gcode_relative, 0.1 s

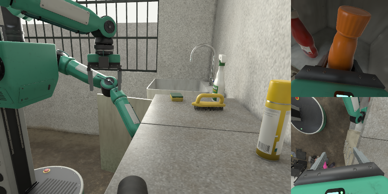R 573 -159 1020, -1 0 -100, 95 31 -1, 90. L 843 66 630, 81 33 -48, 38 -93 0, 61. Camera 831 -759 1155, -17 95 -26, 98 18 1

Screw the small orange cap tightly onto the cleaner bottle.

T2 G91 G1 X0.7 Y0.9 Z-2.4 A-0.3 B0.4 C0.0 S100.5
